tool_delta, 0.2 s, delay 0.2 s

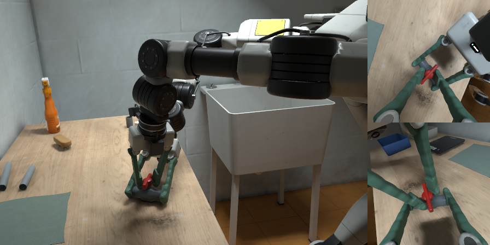R -113 459 762, -26 57 -78, -95 0 32, 80. L -109 426 769, -16 96 22, 91 6 40, 24. Camera 483, -1 33 94, 100 4 0

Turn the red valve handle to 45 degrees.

R501500501498501501490 L502499499505500466497
